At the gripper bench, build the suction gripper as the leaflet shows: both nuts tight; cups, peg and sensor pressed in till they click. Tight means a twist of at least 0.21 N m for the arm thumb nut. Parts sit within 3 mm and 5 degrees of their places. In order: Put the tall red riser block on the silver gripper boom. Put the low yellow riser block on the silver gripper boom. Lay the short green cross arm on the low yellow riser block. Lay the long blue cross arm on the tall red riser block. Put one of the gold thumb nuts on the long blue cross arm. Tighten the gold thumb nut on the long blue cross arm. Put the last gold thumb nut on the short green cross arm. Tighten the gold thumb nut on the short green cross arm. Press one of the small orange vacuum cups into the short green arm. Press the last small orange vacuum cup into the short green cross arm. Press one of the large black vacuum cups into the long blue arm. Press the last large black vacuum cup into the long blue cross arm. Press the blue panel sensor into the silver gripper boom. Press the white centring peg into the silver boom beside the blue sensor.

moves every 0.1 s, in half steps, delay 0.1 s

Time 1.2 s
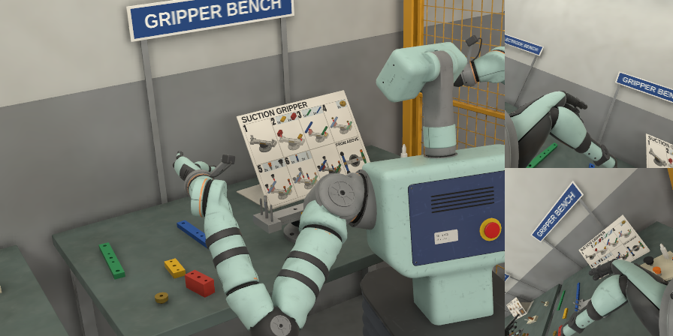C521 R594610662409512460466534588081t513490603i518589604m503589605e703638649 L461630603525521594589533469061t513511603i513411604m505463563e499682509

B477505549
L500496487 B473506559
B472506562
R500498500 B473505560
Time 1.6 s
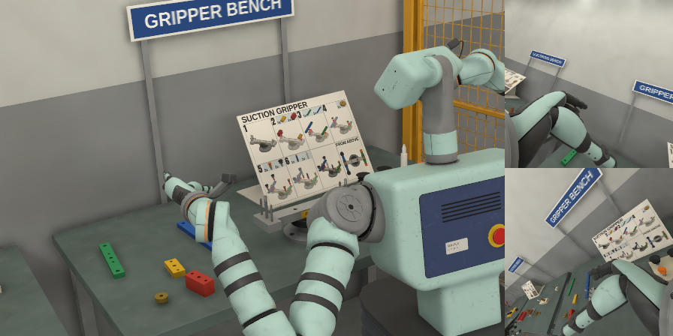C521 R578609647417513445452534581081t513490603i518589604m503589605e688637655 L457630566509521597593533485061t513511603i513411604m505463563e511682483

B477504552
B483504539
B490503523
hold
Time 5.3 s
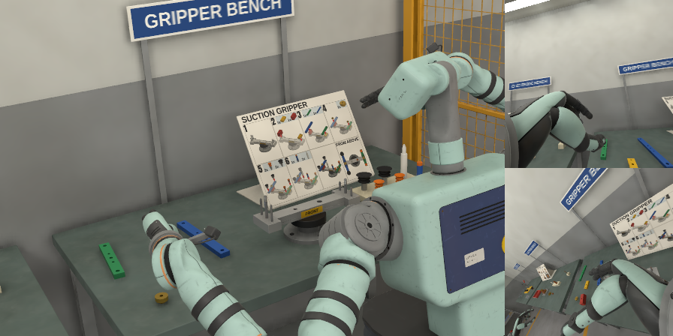C521 R569609637425513435442534574081t513490603i518589604m503589605e676638659 L448644552509552585566561456021t513484604i513438605m505463561e508675466

L509526544484516528500
L509528544485518527500
L510528543485518527500
L510528543485516527500
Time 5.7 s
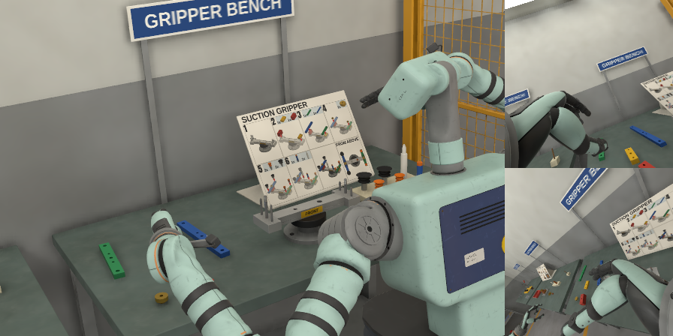C521 R569609637425513435442534574081t513490603i518589604m503589605e676638659 L450651562507563577545567441031t512490604i512431605m505463562e500678472

L513530543485516527500
L512530541487516528500
L512528541488516530500
L512530541487516528500
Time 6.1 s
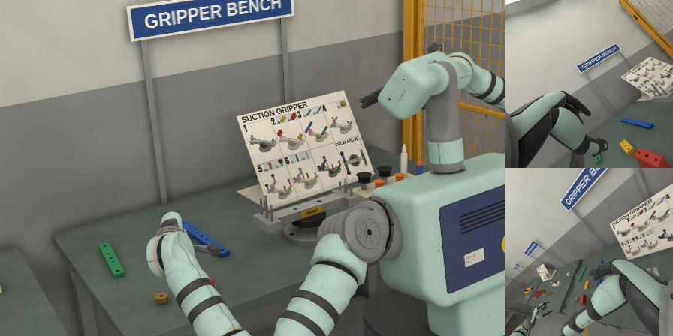C521 R569609637425513435442534574081t513490603i518589604m503589605e676638658 L452659572502572569523567429031t512490604i512431605m505463562e495680477

L512530539487518528500
L513530536488518530500
L514532535488516530500
L513532533487516528500
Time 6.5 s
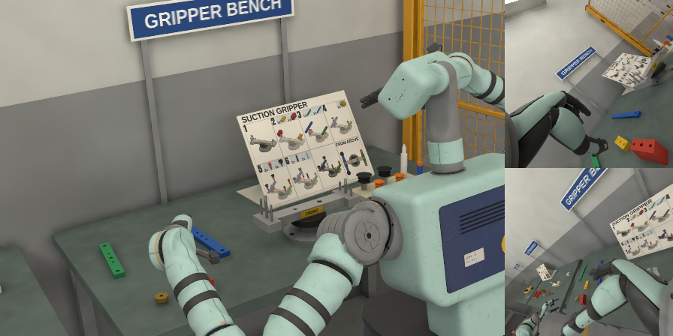C521 R569609637425513435442534574081t513490603i518589604m503589605e676638658 L454668582492579561495561421031t512490604i512431605m505463562e488682484

L513532530488518527500
L513532530489518529500
L513530530489516529500
L514532527488518530500
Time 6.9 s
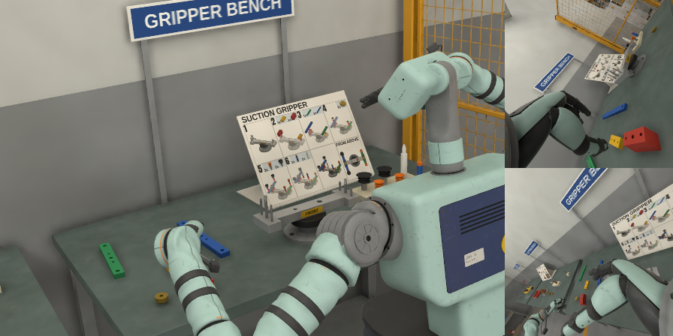C521 R569609637425513435442534574081t513490603i518589604m503589605e676638658 L456675588484581556474551418031t512490604i512431605m505463562e486683488

L511532524488518530500
L510530523489518529500
L508530519489518529500
L506530518489518529500
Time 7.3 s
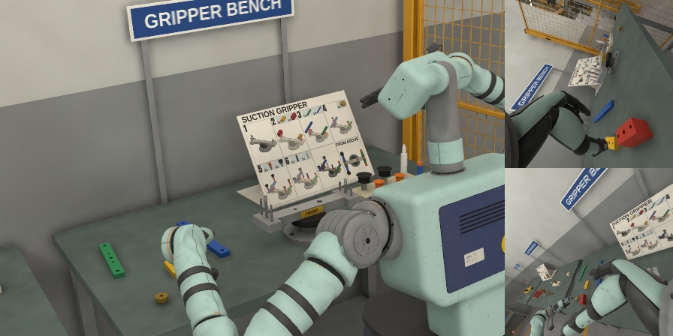C521 R569609637425513435442534574081t513490603i518589604m503589605e676637658 L457683594472581551453535419031t512490604i512431605m505463562e482683492

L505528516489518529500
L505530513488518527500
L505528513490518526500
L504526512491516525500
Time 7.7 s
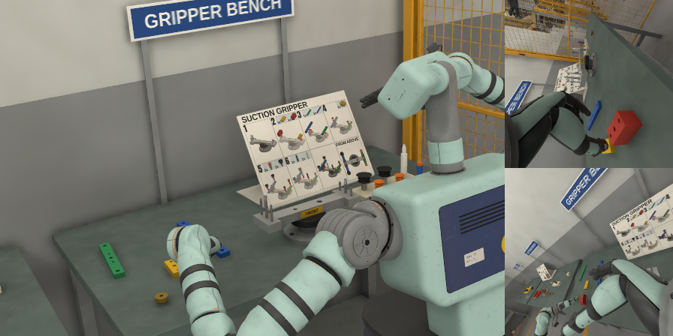C521 R569609637425513435442534574081t513490603i518589604m503589605e676637658 L458690598462578549436516425031t512490604i512431605m505463562e480683496

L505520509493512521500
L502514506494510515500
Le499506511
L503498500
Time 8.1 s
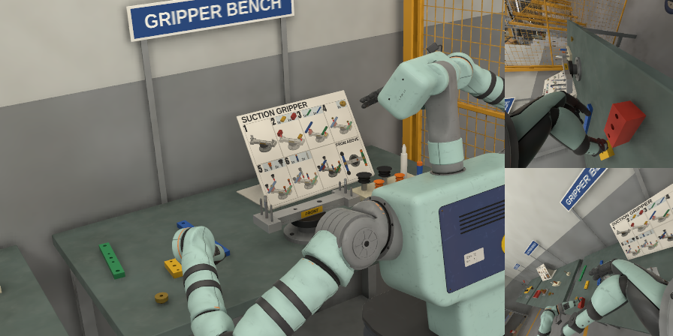C521 R569609637425513435442534574081t513490603i518589604m503589605e676637658 L458696601455575549427501431031t512490604i512431605m505463562e479684499

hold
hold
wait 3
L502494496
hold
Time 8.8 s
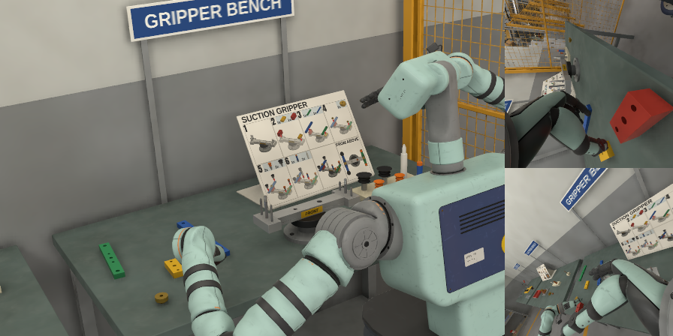C521 R569609637425513435442534574081t513490603i518589604m503589605e676637658 L458696601455575549427501432031t512490604i512431605m505463562e479685499

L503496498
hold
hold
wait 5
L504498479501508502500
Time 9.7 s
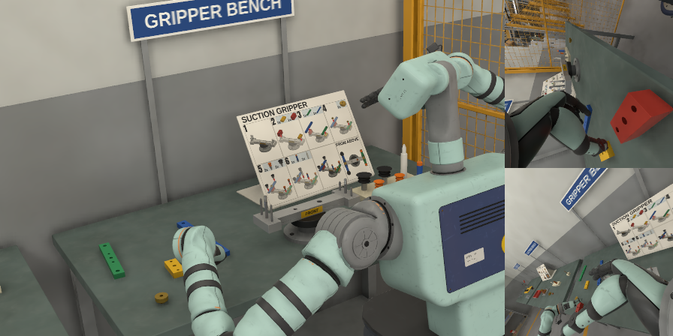C521 R569609637425513435442534574081t513490603i518589604m503589605e676637658 L458695601455575549427501432031t512490604i512431605m505463562e479685499

L506498459501518502500
L509498447500524500500
L510498441498526501500
L508500448500522503500
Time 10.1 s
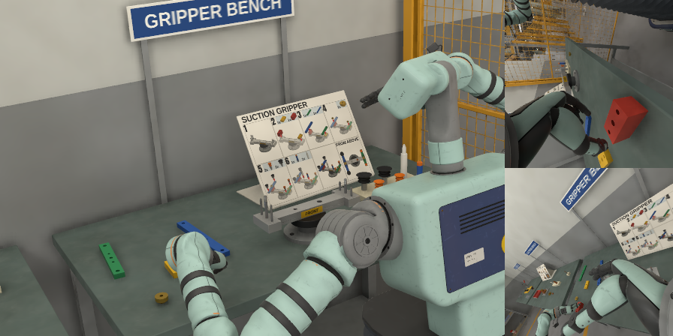C521 R569609637425513435442534574081t513490603i518589604m503589605e676637658 L460696590463574556417500445031t512490604i512431605m505463562e483683491

L506500462500516500500
L504498479500510500500
hold
hold
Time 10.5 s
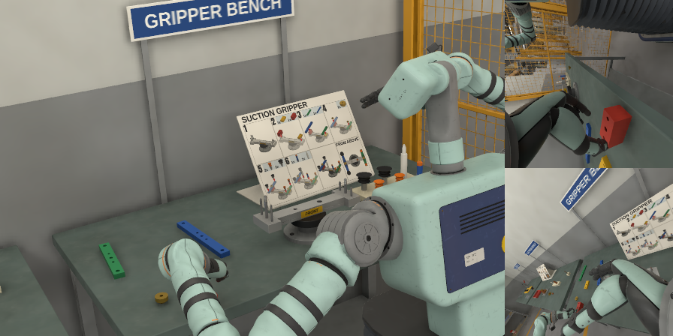C521 R569609637425513435442534574081t513490603i518589604m503589605e676638658 L461696585467574559412500452031t512490604i512431605m505463562e485682488

hold
L496518508499500498500
L491538517
L490536520
L492528516500500500500
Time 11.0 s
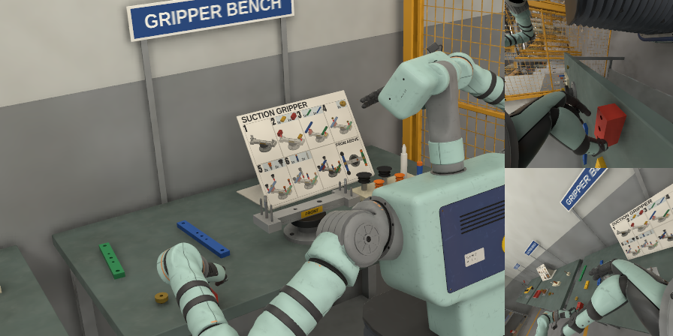C521 R569609637425513435442534574081t513490603i518589604m503589605e676637658 L460702588468574559412500452031t512490604i512431605m505463562e485685492

L498514507
L500502500500500500500
hold
hold
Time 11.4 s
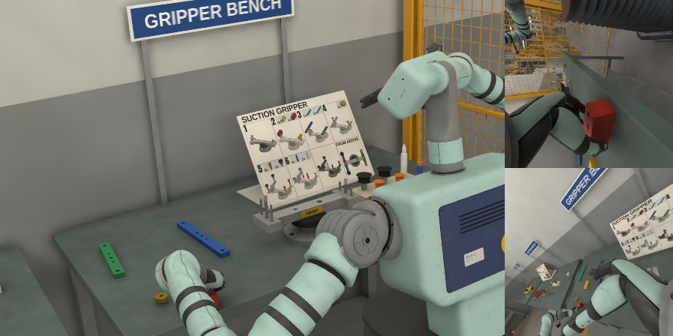C521 R569609637425513435442534574081t513490603i518589604m503589605e676637658 L459705589468574559412500452031t512490604i512431605m505463562e485687493

hold
L503496500t500496500i500503500
L503494500t500490500i500509500
Lt500487500i500512500
Lt500489500i500512500
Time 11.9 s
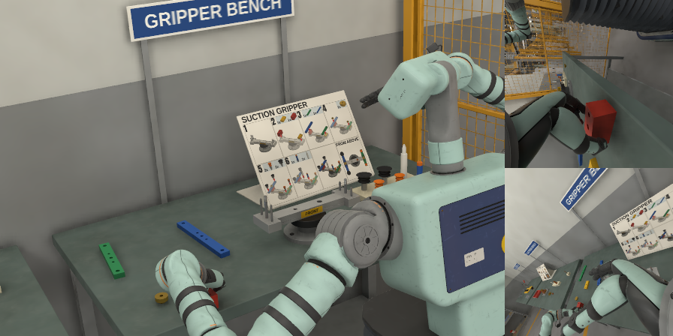C521 R569610637425513435442534574081t513490603i518589604m503589605e676637658 L459705590468575559412500452025t512487604i512434605m505463562e485686493

Lt500495500i500506500
Lt501497499i501503499m500500499
Lt502492498i502508498m500500497
Lt502488497i502512497
Lt501489497i501511497m500500497
Lt501486497i501514497m500500497
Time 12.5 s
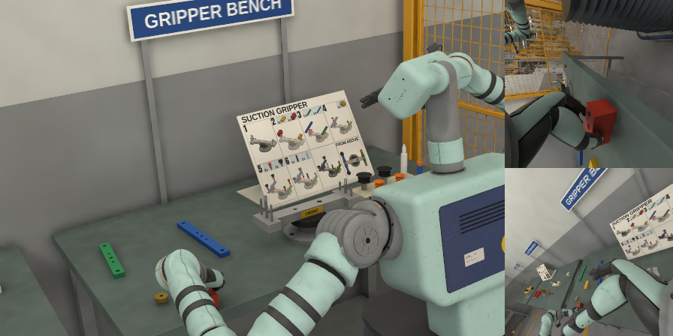C521 R569610637425513435442534574081t513490603i518589604m503589605e676637658 L459705590468574559412500452016t513480604i513441605m505463560e485686493

hold
Lm500500497
L502494499
L502478499
L503456500m500500498
L509436508
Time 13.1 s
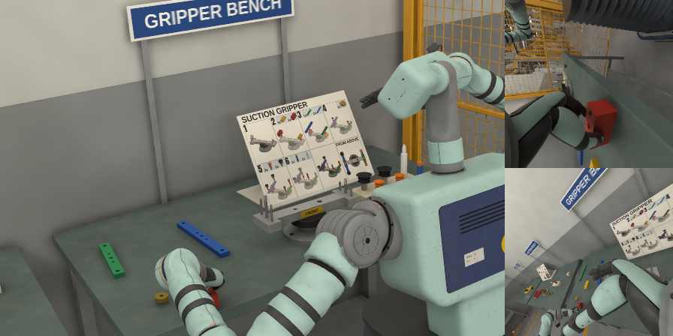C521 R568610637425513435442534574081t513490603i518589604m503589605e676637658 L459702590468575558412500452016t513480605i512441605m505463555e483684492

L516422520
L528424542m500499499e461466531
L540434560
L542438566
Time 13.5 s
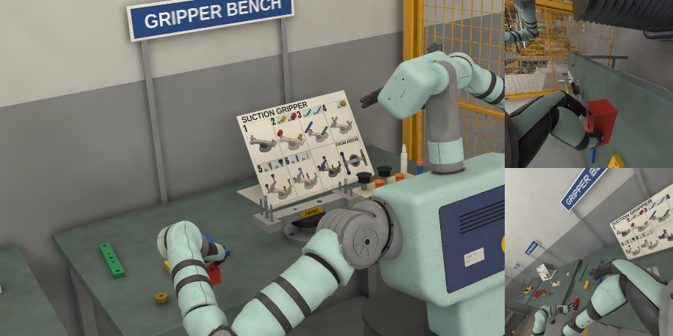C521 R569609637425513435442534574081t513490603i518589604m503589605e676637658 L463687597468575558412500452016t513480605i512441605m505463553e474675498

L543438568
L545438567
L545440567
L546442568501500502500
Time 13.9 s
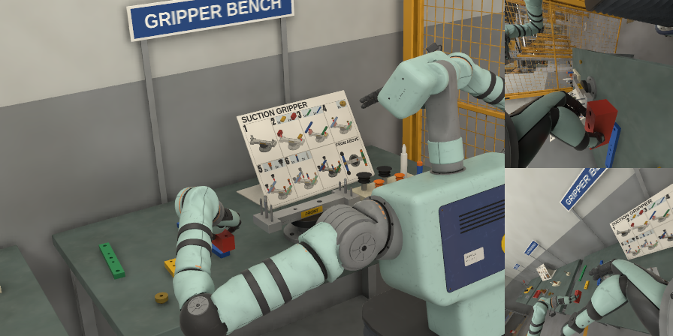C521 R568610637425513435442534574081t513490603i518589604m503589605e676637658 L471676610468575558412500452016t513480605i512441605m505462553e467667508

L547448570e474472587
L549466576502500499500
L551484582502500499500t499486496
L552492583
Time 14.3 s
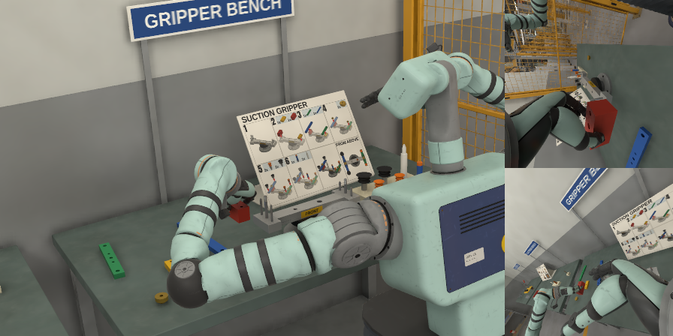C521 R569610637425513435442534574081t513490603i518589604m503589605e676637658 L481666627467575557413499451016t513480605i512441605m505462553e460660527

L554496582
L553496578
L550496570
L539496553e521512572
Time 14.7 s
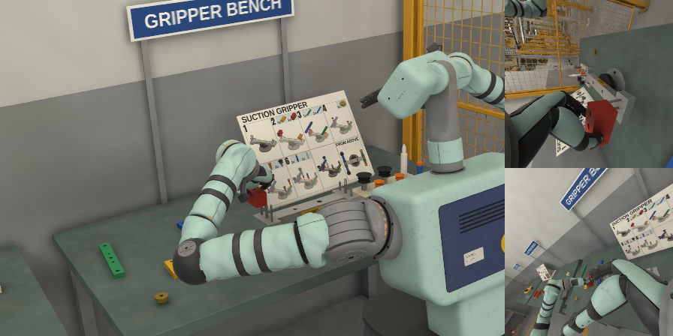C521 R569610637425513435442534574081t513490603i518589604m503589605e676637658 L492666645467575557413499451016t512480604i512441605m505462553e462661549

L527496537500500500500
L515496519
hold
hold
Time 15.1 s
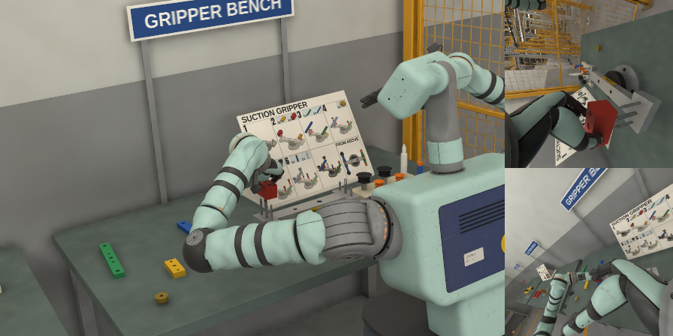C521 R569610637425512435442534574081t513490603i518589604m503589605e676637658 L498666655467575557413499451016t512480604i512441605m505462553e465662560

L500496497
hold
L502496499
hold
hold
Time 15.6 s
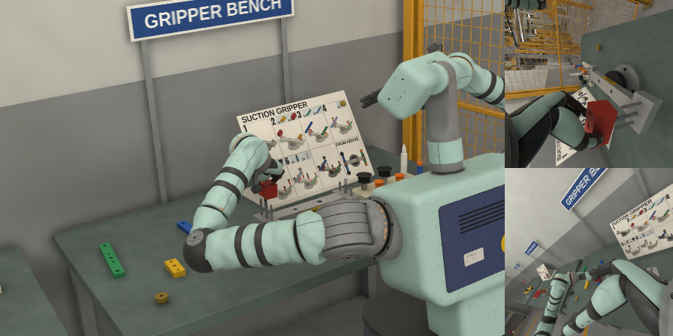C521 R569609637425512435442534574081t513490603i518589604m503589605e676637658 L498666655467575557413499451016t512480604i512441605m505462553e465662560

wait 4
L500496497499500498500t501487497i502514496
L499496498498500494500
L499498498498500494500
L499498498496500495500
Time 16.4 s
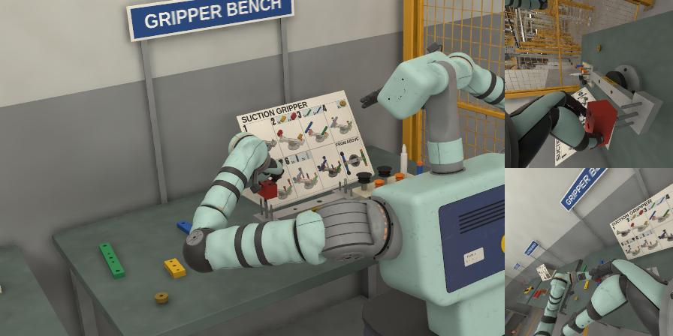C521 R569609637425512435442534574081t513490603i518589604m503589605e676637658 L497666655469576557413501451016t512480604i513441605m505462553e465662560

L500498497498500497500
L500502497
L500504497
L500502497
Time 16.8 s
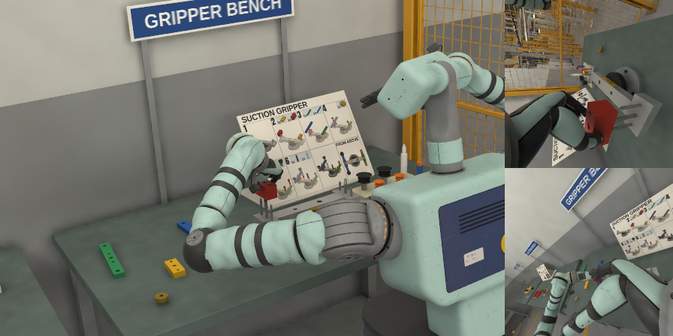C521 R569610637425512435442534574081t513490603i518589604m503589605e676637658 L497667655471578555413502451016t512480604i513441605m505462553e465663560

L502502496
L502502496
L500504497
L500506497
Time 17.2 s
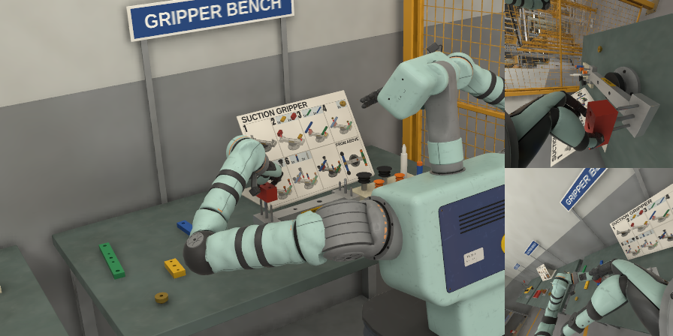C521 R569610637425512435442534574081t513490603i518589604m503589605e676637658 L497668655471578555413502451016t512480604i513441605m505462553e465664560

L502508499
L502508499
L500506497
L502506496
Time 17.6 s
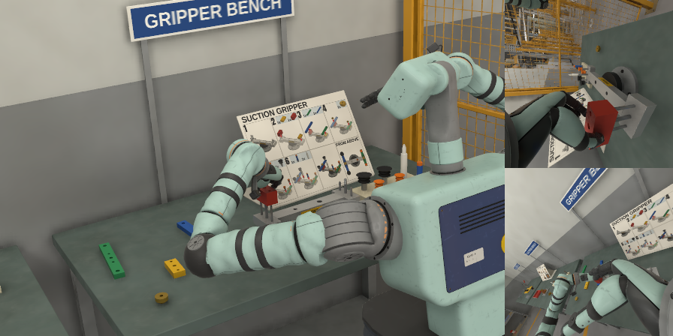C521 R569610637425512435442534574081t513490603i518589604m503589605e676637658 L497671655471578555413502451016t512480604i513441605m505462553e465665559

L502506496
L500508497
L500508497
L500506497
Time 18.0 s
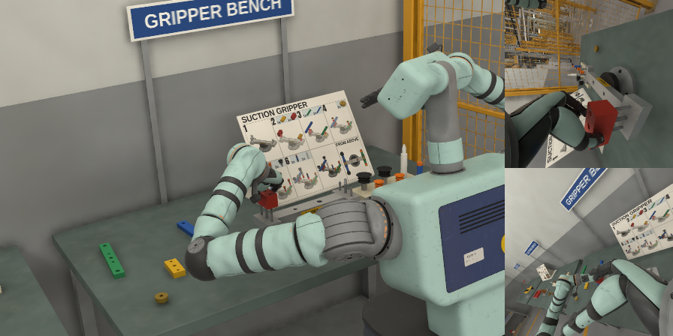C521 R569609637425512435442534574081t513490603i518589604m503589605e676637658 L497674655471578555413502451016t512480604i513441605m505462553e466667558

L500506497
L500508497
L500508497
L500508497
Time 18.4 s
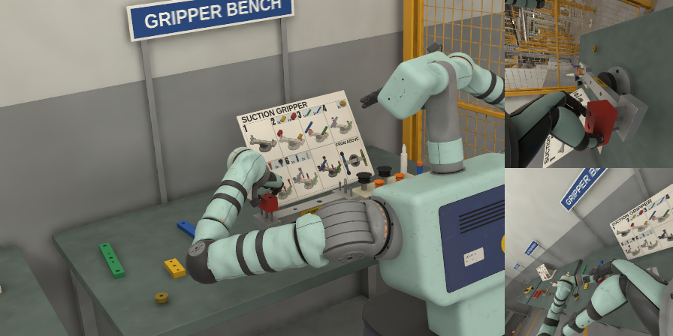C521 R569610637425512435442534574081t513490603i518589604m503589605e676637658 L497676655471578555413502451016t512480604i513441605m505462553e466669558

L500506497
L500506497
L500508497
L500508497
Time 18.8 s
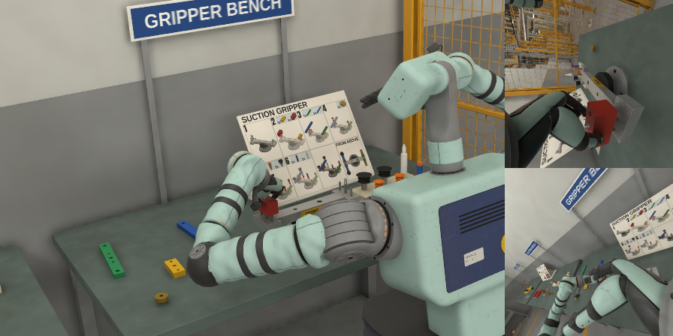C521 R569610637425512435442534574081t513490603i518589604m503589605e676637658 L497678655471578555413502451016t512480604i513441605m505462553e466670558

L500506497
L502506496
L502508496
L500508497
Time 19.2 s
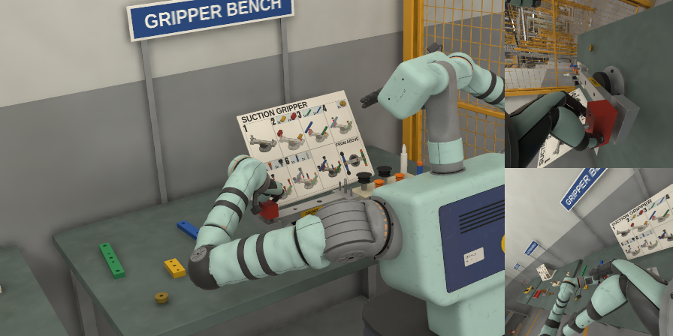C521 R569610637425512435442534574081t513490603i518589604m503589605e676637658 L497681655471578555413502451016t512480604i513441605m505462553e467672557

L500506497
L500506497
L500506497
L500504497
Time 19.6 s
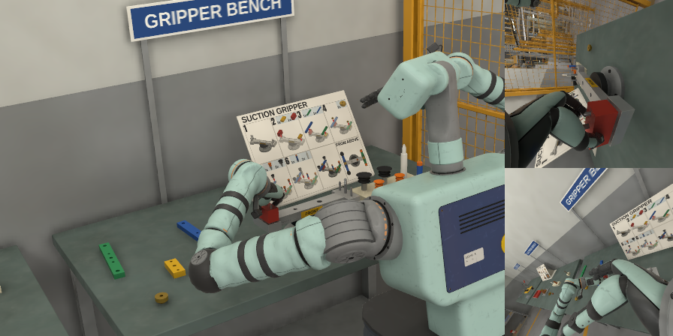C521 R569610637425512435442534574081t513490603i518589604m503589605e676637658 L497683655471578555413502451016t512480604i513441605m505462553e467673556

hold
L500496497
hold
hold
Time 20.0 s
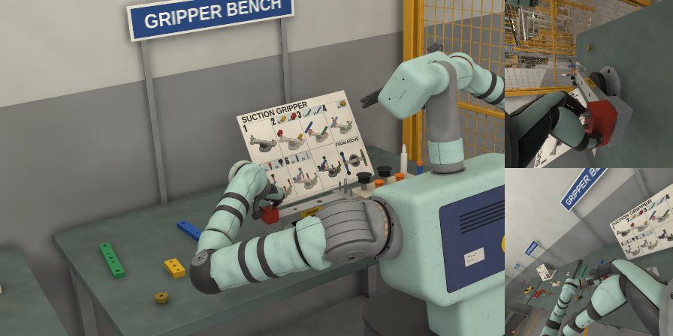C521 R569610637425512435442534574081t513490603i518589604m503589605e676637658 L497683655471578555413502451016t511480604i512441605m505462553e467673556

hold
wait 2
R522498508 Lt502489497i502512497
R545498518 Lt501495499i501505499
R565496528 Lt500501500i499500500
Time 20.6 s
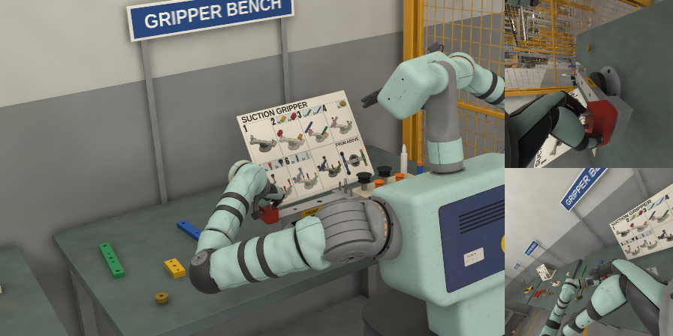C521 R572610639425512436442534574081t513490603i518589604m503589605e681639655 L497683655471578555413502451016t512480604i513440605m505462553e467673556

R577496534 Lt500501500i500499500
R578498535 Lt500502500i500499500
R574498533 L500494497t500502500i500498500
R561498526 L505476486t500505500i500496500
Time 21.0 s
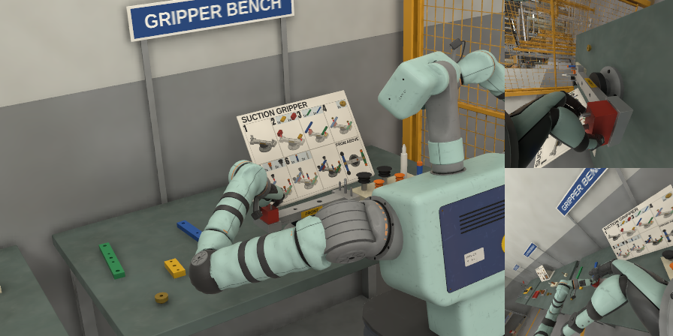C521 R588609647424512436442534574081t513490603i518589604m503589605e690648648 L497683655471578555413502451020t511482604i512438605m505462553e467673556

R542498518 L503456475t500509500i500492500m500501504
R522496506 L472456461t501507500m500500505
R507496499 L436466454501502502500m500500505
L413482454501504502500m500500505
